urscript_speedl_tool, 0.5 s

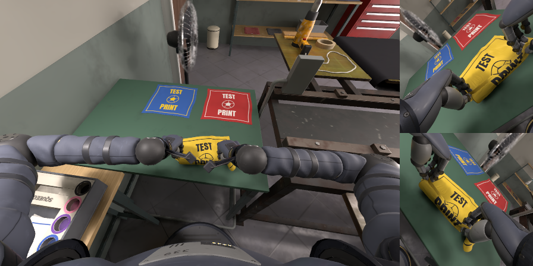R 88 523 272, 1 100 0, -24 0 97, 0, tips 15 40 124, 21 55 127, 4 54 126, -13 58 123, -29 57 110. L -88 524 297, 0 100 0, -24 0 -97, 0, tips 15 -43 123, 22 -56 126, 5 -55 125, -13 -58 123, -29 -57 109. Base. Head 0 52. Camera 558, 0 79 62, 100 0 0

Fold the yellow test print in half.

speedl(in_tool([0.000, 0.000, 0.000, 0.00, 0.00, 0.00]), a=5) # right
rq_move(198) # right
set_thumb([0.000, -0.012, 0.001]) # right
set_index([0.000, 0.010, -0.001]) # right
set_middle([0.000, 0.008, -0.003]) # right
set_ring([0.002, 0.003, -0.002]) # right
set_little([0.003, 0.010, -0.001]) # right
speedl(in_tool([0.000, 0.000, 0.000, 0.00, 0.00, 0.00]), a=5) # left
rq_move(196) # left
set_thumb([-0.001, 0.013, 0.001]) # left
set_index([-0.002, -0.011, -0.001]) # left
set_middle([0.000, -0.008, 0.000]) # left
set_ring([0.002, -0.003, -0.002]) # left
set_little([0.002, -0.008, 0.000]) # left
set_base([0.000, 0.000, 0.000])
set_head([0.00, 0.00])
